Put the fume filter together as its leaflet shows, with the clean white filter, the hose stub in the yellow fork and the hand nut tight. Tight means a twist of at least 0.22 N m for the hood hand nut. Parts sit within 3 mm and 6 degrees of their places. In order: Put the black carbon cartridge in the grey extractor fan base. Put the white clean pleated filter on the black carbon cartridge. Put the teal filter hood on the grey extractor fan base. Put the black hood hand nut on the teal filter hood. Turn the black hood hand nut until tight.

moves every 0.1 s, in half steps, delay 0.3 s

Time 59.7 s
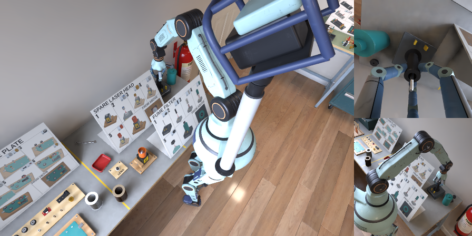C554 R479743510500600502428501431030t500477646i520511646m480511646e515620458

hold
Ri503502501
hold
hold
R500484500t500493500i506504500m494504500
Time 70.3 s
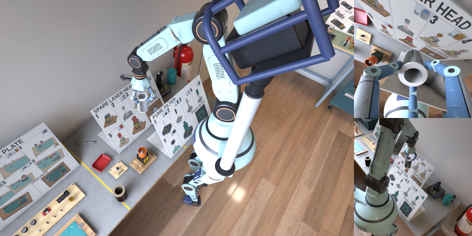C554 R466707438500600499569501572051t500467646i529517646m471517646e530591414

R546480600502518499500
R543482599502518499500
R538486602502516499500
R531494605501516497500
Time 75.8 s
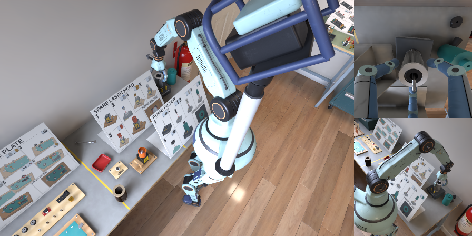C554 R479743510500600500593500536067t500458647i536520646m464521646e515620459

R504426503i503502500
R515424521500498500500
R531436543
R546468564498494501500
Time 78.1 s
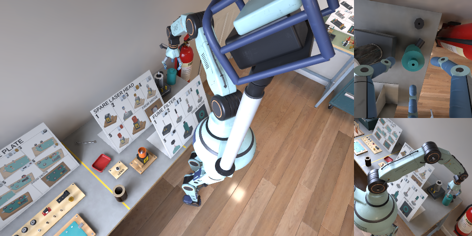C554 R501742537500600500588500548085t500450647i544525646m457525646e527628472

R500542500t500504500i495497500m505497500
R500542500t500501500i499499500m501499500
R500534500m499500500
R500526500i501501500m499501500
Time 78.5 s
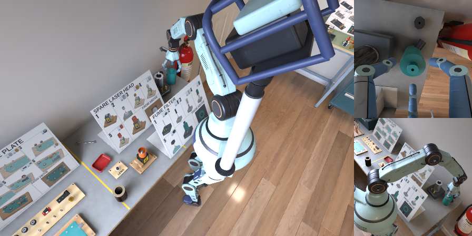C554 R501750537501600500588500548075t500454647i539523646m461523646e526633475

R500512500i501501500m499501500
hold
hold
Rt500505500i496497500m504498500
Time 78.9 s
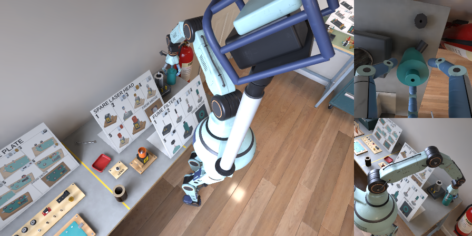C554 R501755537500600500588500548074t500455647i539522646m461522646e525636476

hold
Rt500505500
Rt500505500i496498500m504497500
Rt500505500i496498500m504497500
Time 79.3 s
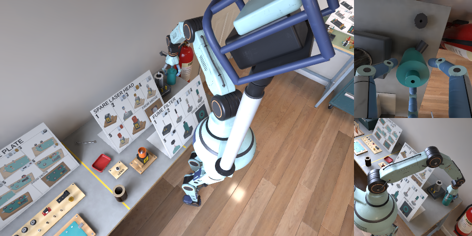C554 R501755537500600500588500548069t500458647i537521646m463521646e525636476

Rt500499500i499500500m499500500
Rt500504499i495497499m505497499
Rt500509498i489494497m511494497
Rt500513497i485491496m516491496
hold
Rm514492496
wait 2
R501482502500498500500
R503460505500494500500
R506436517500480500500
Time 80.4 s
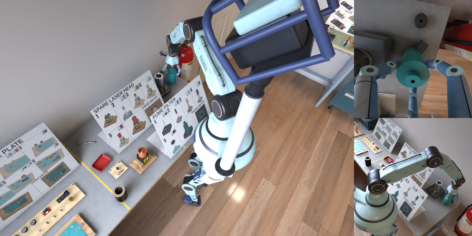C554 R501755537500600500588500548062t500461647i534519646m466520646e525636476

R507422528500468500500
R506416530500458500500
R507418528500452500500
R505424524500450500500
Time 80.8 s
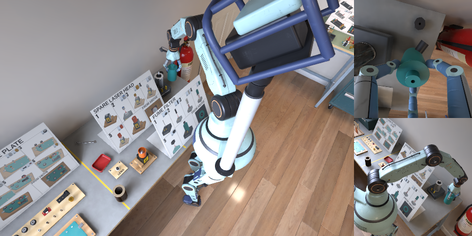C554 R502741542500600500578500563062t500461647i534519646m466520646e528631474

R503430519500448500500
R500438513499448498500
R500446509499450498500
R497454504500450500500
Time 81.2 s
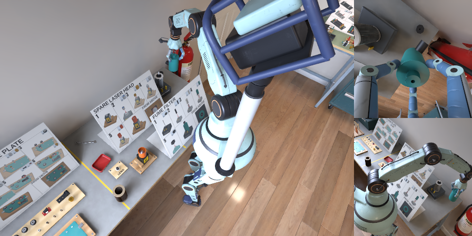C554 R503726546500600501552500585062t500461647i534519646m466520646e530626472

R496458500500450500500
R493462495500450500500
R491468491500450500500
R489470488500448500500
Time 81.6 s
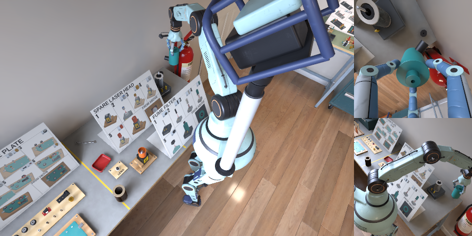C554 R502715547500600500516499599062t500461647i534519646m466520646e531623470

R490476485497450499500
R489478483497452499500
R486480482500450500500
R486482478500448500500
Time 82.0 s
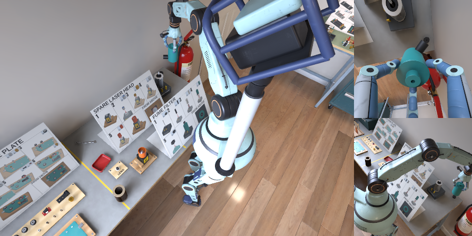C554 R500709544500600500478500597062t500461647i534519646m466520646e531620468

R486484478500450500500
R486486476500450500500
R485490474500448500500
R485490474500450500500
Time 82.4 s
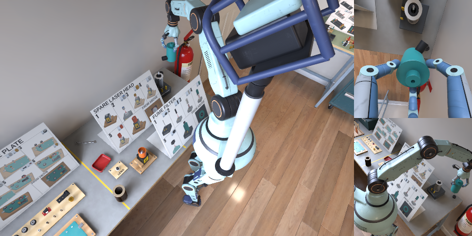C554 R497705539500600500439500579062t500461647i534519646m466520646e530616464

R484490472500450500500
R484492472499450498500
R483494471497450499500
R482494469498450501500
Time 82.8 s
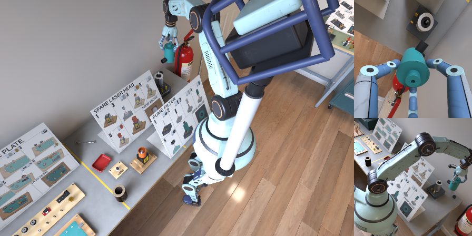C554 R494703534500600501413500550062t500461647i534519646m466520646e529612460

R483494471500450500500i487491496m513491496
R484496468500448500500
R482496469500448500500
R482496469500450500500
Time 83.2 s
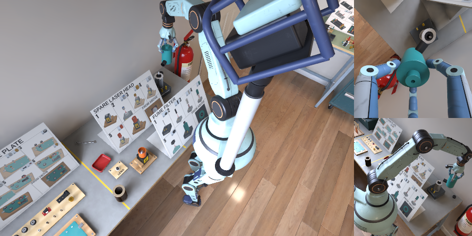C554 R490702527500600500401500513062t500461647i534519646m466520646e528610456

R483498466500450500500
R484498468500450500500
R482500469500450500500
R483502471498450501500
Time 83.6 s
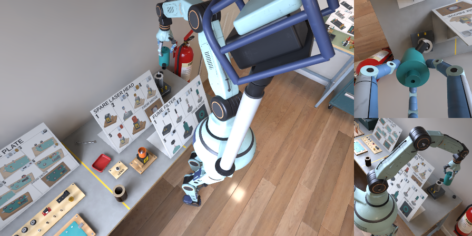C554 R486702521500600500402500479062t500461647i534519646m466520646e528606451

R484506472497450499500
R485508474500450500500
R486510476500452500500
R488508481500462500500
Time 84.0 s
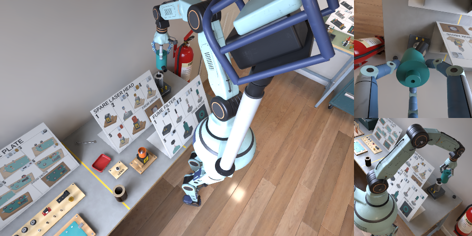C554 R483702514500600500417500444062t500461647i534519646m466520646e526605448

R491506487500474500500
R496502493500488500500
hold
hold
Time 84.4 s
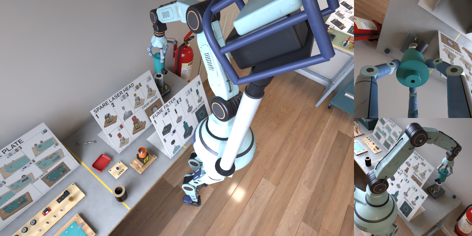C554 R480704510500600500436500423062t500461647i534519646m466520646e525604446

R501498502500500500500
hold
R500500500
hold
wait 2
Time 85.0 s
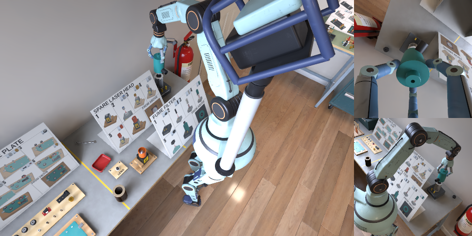C554 R480704510500600500438500422062t500461647i534519646m466520646e525604446

R498512501500502500500
R498526501
R498540501497504499500
R497546499
R498542501
R500534500
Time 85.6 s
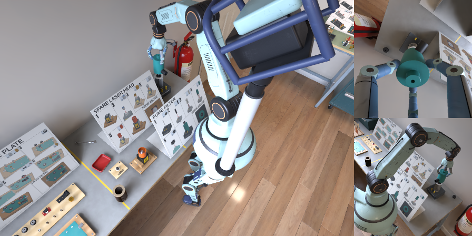C554 R480708510500600500437500423062t500461647i534519646m466520646e524606448

R500530500
R499534498
R500546500
R500554500
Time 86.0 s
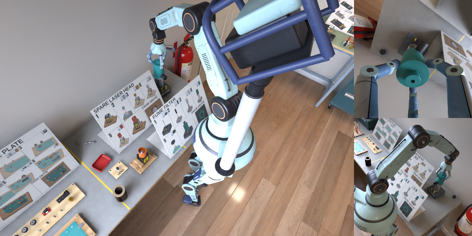C554 R479717510500600499436499423062t500461647i534519646m466520646e522609451

R500554500
R500544500
R502532499
R502524499
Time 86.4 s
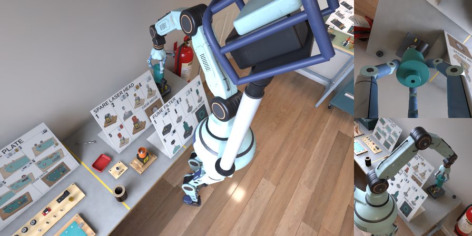C554 R479728510500600499436499423062t500461647i534519646m466520646e519614454

R500522500
R498522501
R500522500
R500522500
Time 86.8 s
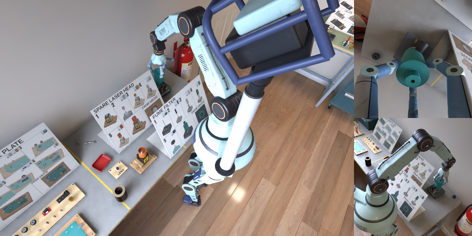C554 R480735510500600499436499423062t500461647i534519646m466520646e518617456

R500520500i486492496m512491497
R500516500
R500510500
hold
